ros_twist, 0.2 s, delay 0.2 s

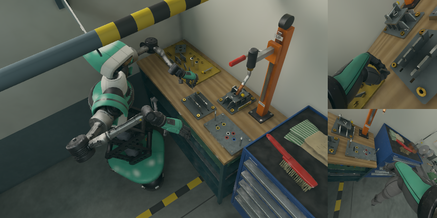R 420 -355 278, 0 0 -100, 100 0 0, 96, tips 15 -12 123, 21 106 124, 4 106 125, -13 107 122, -28 104 102. L 523 179 78, 3 9 -100, -97 -22 -5, 1, tips 15 -38 124, 23 -54 126, 6 -54 125, -10 -42 56, -22 -42 51. Base. Camera 503 -985 1217, -12 64 -76, 99 1 -15

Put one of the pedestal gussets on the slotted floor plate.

right_twist: {linear: {x: 0.000, y: 0.000, z: 0.000}, angular: {x: 0.00, y: 0.00, z: 0.00}}
right_gripper: {position: 0.096}
right_thumb: {thumb_x: 0.000, thumb_y: 0.000, thumb_z: 0.000}
right_index: {index_x: 0.000, index_y: 0.000, index_z: 0.000}
right_middle: {middle_x: 0.000, middle_y: 0.000, middle_z: 0.000}
right_ring: {ring_x: 0.000, ring_y: 0.000, ring_z: 0.000}
right_little: {little_x: 0.000, little_y: 0.000, little_z: 0.000}
left_twist: {linear: {x: 0.008, y: -0.026, z: -0.064}, angular: {x: -0.01, y: -0.02, z: 0.28}}
left_gripper: {position: 0.000}
left_thumb: {thumb_x: 0.000, thumb_y: 0.000, thumb_z: 0.000}
left_index: {index_x: 0.000, index_y: 0.000, index_z: 0.000}
left_middle: {middle_x: 0.000, middle_y: 0.000, middle_z: 0.000}
left_ring: {ring_x: 0.000, ring_y: 0.000, ring_z: 0.000}
left_little: {little_x: 0.000, little_y: 0.000, little_z: 0.000}
cmd_vel: {linear: {x: 0.000, y: 0.000}, angular: {z: 0.00}}
